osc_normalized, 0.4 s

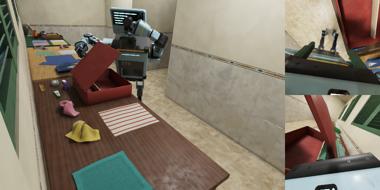R 338 -385 257, 82 57 -1, 43 -60 67, 22. L 330 -13 358, -12 0 -99, 0 -100 0, 110. Base. Camera 1812 151 654, -89 0 -45, -4 100 6

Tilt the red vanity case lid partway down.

[-0.001, 0.002, -0.005, -0.003, -0.003, -0.007, 0.61, 0.050, -0.013, 0.013, -0.036, -0.025, 0.042, -0.27, 0.000, 0.000, 0.000]
